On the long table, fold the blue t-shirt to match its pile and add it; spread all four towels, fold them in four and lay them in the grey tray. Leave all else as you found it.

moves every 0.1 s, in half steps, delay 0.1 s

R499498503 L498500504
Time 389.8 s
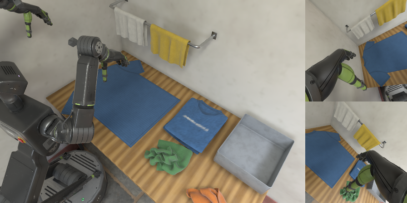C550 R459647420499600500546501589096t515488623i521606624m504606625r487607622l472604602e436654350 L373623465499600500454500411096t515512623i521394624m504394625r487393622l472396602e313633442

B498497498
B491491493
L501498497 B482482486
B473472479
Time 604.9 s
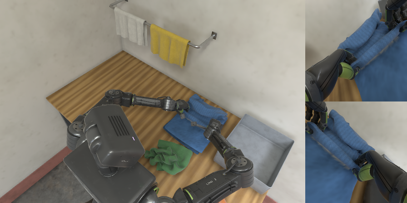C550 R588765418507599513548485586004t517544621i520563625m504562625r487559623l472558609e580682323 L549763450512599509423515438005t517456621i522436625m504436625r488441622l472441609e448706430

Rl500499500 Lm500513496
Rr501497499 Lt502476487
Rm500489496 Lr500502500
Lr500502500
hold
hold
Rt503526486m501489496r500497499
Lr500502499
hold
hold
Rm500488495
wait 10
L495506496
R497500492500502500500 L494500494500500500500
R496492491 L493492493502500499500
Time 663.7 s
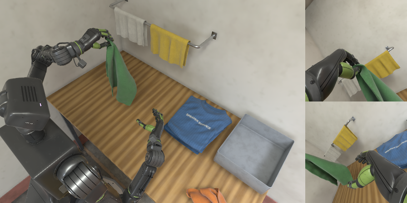C550 R493703400438509578578500562080t514499624i521594625m504594625r487595621l472594607e466755311 L451635457555558560459581459000t517455621i521439626m503441625r488447621l473445610e362661464

L508492502502480496500e531478492
L509494503501482497500
L507494503502482499500
L508494502503482498500
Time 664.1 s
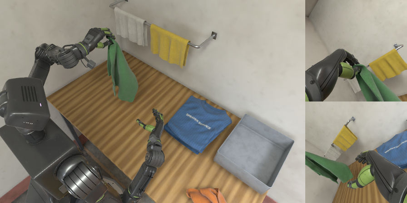C550 R493703400438509578578500562080t514499624i521594625m504594625r487595621l472594607e466755311 L453634458547556568466582455000t517455621i521439626m503441625r488447621l473445610e369657462

L508494502503484498500
L506494501502486499500
L506494501502486499500
L506494501502486496500
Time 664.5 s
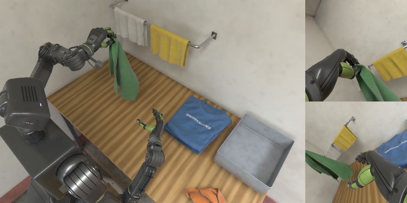C550 R493703400438509578578500562080t514499624i521594625m504594625r487595621l472594607e466755311 L455633459540555574472584453000t516455621i521439626m503441625r488447621l473445610e375654460

L503494501501488497500
L503494501502488499500
L504496502502488499500
L506496501502490499500
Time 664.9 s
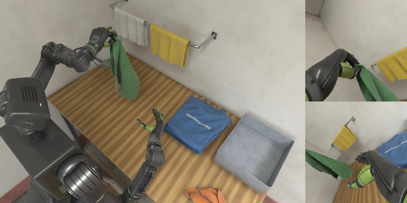C550 R493703399438509578578500562080t514499624i521594625m504594625r487595621l472594607e466755311 L456632460533553578479585451000t516455621i521439626m503441625r488447621l473445610e379652458

L503494501502490499500
hold
hold
hold
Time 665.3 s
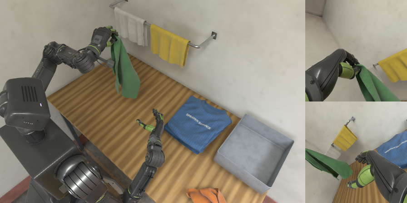C550 R493703399438509578578500562080t514499624i521594625m504594625r487595621l472594607e466755311 L457632460530553579480585451000t516455621i521439626m503441625r488447621l473445610e382652457

hold
L497498499
hold
L498498501
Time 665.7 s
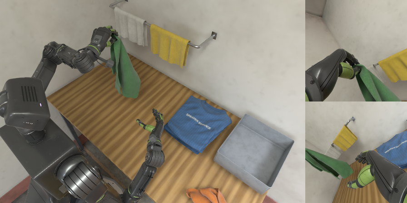C550 R493703399438509578578500562080t514499624i521594625m504594625r487595621l472594607e466755311 L457632460531553579480585451000t516455621i521439626m503441625r488447621l473445610e382652457

hold
hold
hold
hold
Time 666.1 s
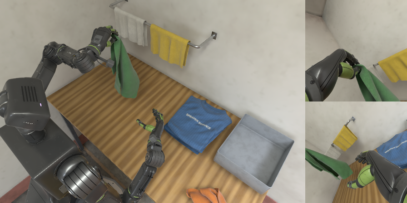C550 R493703400438509578578500562080t514499624i521594625m504594625r487595621l472594607e466755311 L457632460531553579480585451000t516455621i521439626m503441625r488447621l473445610e381652457

hold
hold
hold
hold
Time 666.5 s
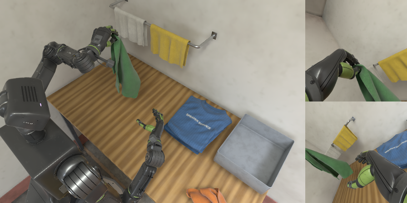C550 R493703399438509578578500562080t514499624i521594625m504594625r487595621l472594607e466755311 L457632460531553579480585451000t516455621i521439626m503441625r488447621l473445610e381652457

hold
hold
hold
hold
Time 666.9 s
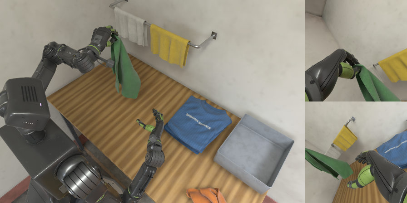C550 R493703399438509578578500562080t514499624i521594625m504594625r487595621l472594607e466755311 L457632460531553579480585451000t516455621i521439626m503441625r488447621l473445610e381652457

hold
hold
hold
hold
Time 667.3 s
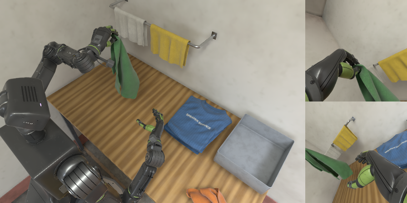C550 R493703399438509578578500562080t514499624i521594625m504594625r487595621l472594607e466755311 L457632460531553579480585451000t516455621i521439626m503441625r488447621l473445610e381652457

hold
hold
hold
hold
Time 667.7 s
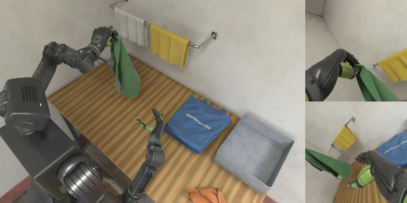C550 R493703399438509578578500562080t514499624i521594625m504594625r487595621l472594607e466755311 L457632460531553579480585451000t516455621i521439626m503441625r488447621l473445610e381652457

hold
hold
hold
hold
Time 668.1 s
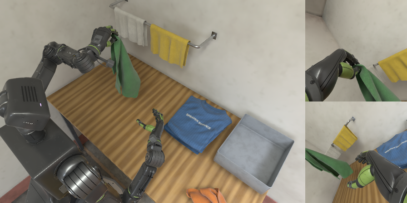C550 R493703399438509578578500562080t514499624i521594625m504594625r487595621l472594607e466755311 L457632460531553579480585451000t516455621i521439626m503441625r488447621l473445610e381652457

hold
hold
hold
hold
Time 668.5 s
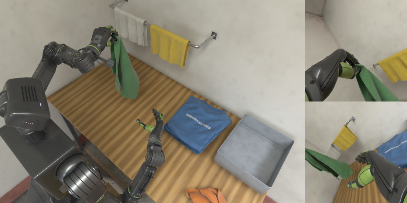C550 R493703399438509578578500562080t514499624i521594625m504594625r487595621l472594607e466755311 L457632460531553579480585451000t516455621i521439626m503441625r488447621l473445610e381652457

hold
hold
hold
hold
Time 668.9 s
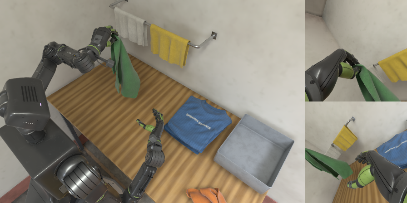C550 R493703399438509578578500562080t514499624i521594625m504594625r487595621l472594607e466755311 L457632460531553579480585451000t516455621i521439626m503441625r488447621l473445610e381652457

hold
hold
R486500504500502500500t501502500i500499500m500499500r501498500l500501500
R474502512501504502500t501501500r501497500l500499500
R468502516503506501500t501506500i500496500m500498500
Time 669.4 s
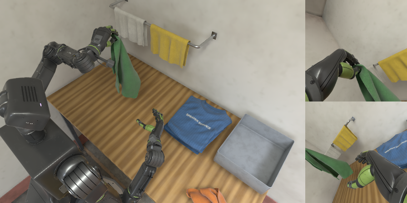C550 R491703401439509579579501561078t515501624i521593625m504593625r488594621l472594607e464755311 L457632460531553579480585451000t516455621i521439626m503441625r488447621l473445610e381652457

R466502517503506501500t500503500i500496500m500496500r500497500l500498501e477506498
R464504521503506501500t500508500i500495500m500497500e487504487
R462506522503506501500t500503500m500496500r500496500l500497501e487502484
R460504524503506501500t500507500i500496500m500498500l500497501e483502492
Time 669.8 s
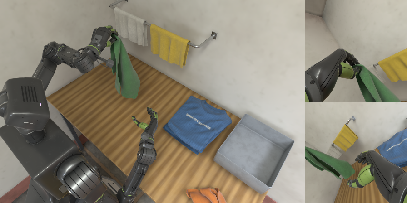C550 R484704406443507582582500557067t515507624i521588625m504590625r488590621l472592608e460757309 L457632461531553579480585451000t516455621i521439626m503441625r488447621l473445610e381652457

R457504526501508502500t500502500i500497500m500495500r500495500l500497501e479504497
R453504531504508502500t500505500i500497500m500499500l500497501e479504501
R453506533504508502500t500512499i500493500m500496500r500495500l500495500e481506503
R453506533504508502500t500502500i500498500m500499500l500496500e479504509
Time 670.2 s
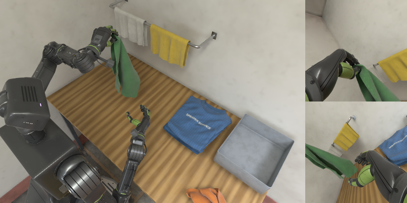C550 R474706413448505585585500552057t515513624i521584625m504586625r488585621l472587610e455758309 L457632461530553579480585451000t516455621i521439626m503441625r488447621l473445610e381652457

R455504534504510502500t500509499i500494500m500495500r500495500l500495500e474504515
R455504534503510501500t500497500i500498500m500496500e468506521
R457506533503508501500t499500500i500496500m500495500r500496500l500496500e463506524
R461504535501506502500t500498500i501500500m500499500e469504525
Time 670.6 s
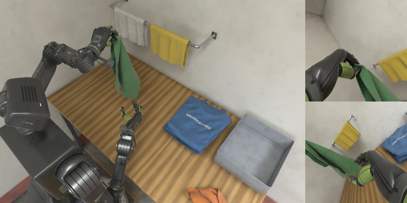C550 R465707421454502589589500546049t515516624i521579625m504581625r488580621l472582610e448759313 L457632461530553579480585451000t516455621i521439626m503441625r488447621l473445610e381652457

R468502535501506502500t500506500i500497500r500497500l500497500e481500526
R474502536t500501500m500496500e491500527
R478502536503502501500t500505500i500496500m500498500r500497500l500498500e500500526
R484500534503502501500t500499500i500498500m500496500e508498526
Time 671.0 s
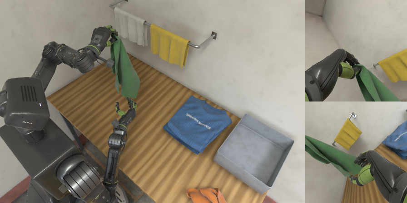C550 R460708428456501590590500544044t515519624i521577625m504579625r488578621l472579609e446759319 L457632461531553579480585451000t516455621i521439626m503441625r488447621l473445610e381652457

R488500532t500504500i500498500m500499500r500498500l500498500e512498526
R488498529501502502500t500510499i500495500m500498500e515496523
R489500527t500501500i500499500m500499500e514496522 L498498497
R495500515t500506499i500496499m500497500e509498513
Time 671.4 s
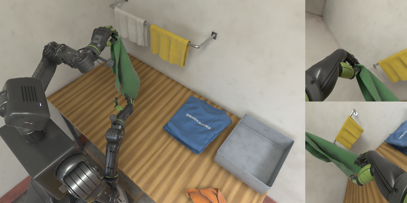C550 R457709435458500591591500542035t515525624i521573625m504577625r488576621l472577609e448758324 L457632461531553579480585451000t516455621i521439626m503441625r488447621l473445610e381652457

Rt500494501i500502500e503498505
hold
hold
hold
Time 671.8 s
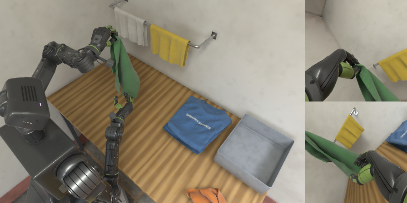C550 R457709437458500591591500542039t515520625i521574625m504574625r488576621l472577609e449758325 L456632461531553579480585451000t516455621i521439626m503441625r488447621l473445610e381652457

R499498498
hold
hold
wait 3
R496498505e506500506
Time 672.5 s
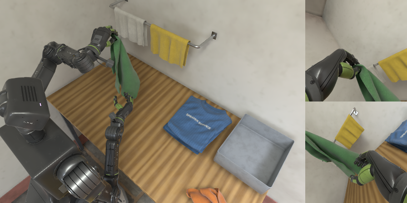C550 R456709437458500591591500542040t515520625i521574625m504574625r488576621l472577609e448758325 L456632461531553579480585451000t516455621i521439626m503441625r488447621l473445610e381652457

R493500512e509498511
R490500518e509496513
R490500521e507496517
R486500523e511496521
